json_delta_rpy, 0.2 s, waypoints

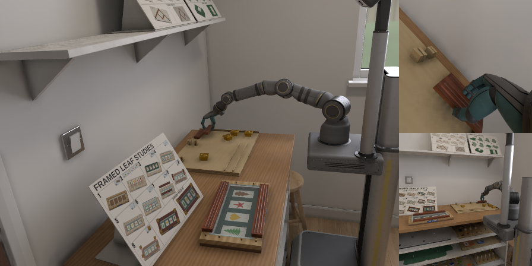R 724 -98 52, 7 0 -100, 100 -1 7, 28, tips 13 18 104, 17 59 105, 4 59 105. Base. Camera 175 1564 702, 32 -88 -36, -95 -32 -7

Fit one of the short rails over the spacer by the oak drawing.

{"arm": {"position": {"x": -0.4, "y": -0.5, "z": 22.4}, "grip": 0.17, "thumb": {"thumb_x": 2.4, "thumb_y": 26.8, "thumb_z": -9.1}, "index": {"index_x": -0.2, "index_y": -17.8, "index_z": -5.8}, "middle": {"middle_x": 0.3, "middle_y": -9.5, "middle_z": -3.5}}, "base": {"forward": 0.0, "left": -0.2, "turn_left": 0.0}}
